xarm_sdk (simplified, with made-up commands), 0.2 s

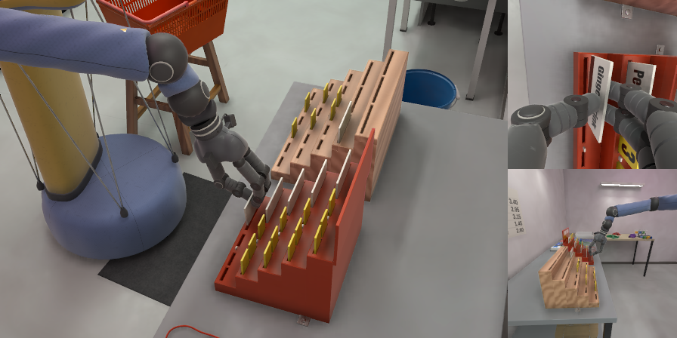R 716 -724 82, 39 -1 -92, 90 -18 39, 0, tips 0 -2 173, 15 19 180, -15 18 180. Base. Camera 938 -1644 1054, -16 71 -69, 98 18 -4
arm.set_servo_cartesian([716.2, -724.3, 81.7, 157.1, -3.4, 79.9])
arm.set_gripper_position(0)
arm.move_thumb(0.0, -1.6, 172.8)
arm.move_index(15.2, 19.0, 180.4)
arm.move_middle(-15.2, 17.6, 180.2)
base.move(0.0, 0.0, 0.0)

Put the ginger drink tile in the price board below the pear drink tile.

arm.set_servo_cartesian([715.5, -725.5, 78.1, 158.0, -2.9, 81.5])
arm.move_thumb(0.0, 3.8, 170.5)
arm.move_index(15.2, 11.2, 177.7)
arm.move_middle(-15.2, 6.5, 176.3)
base.move(-0.1, 0.0, 0.0)
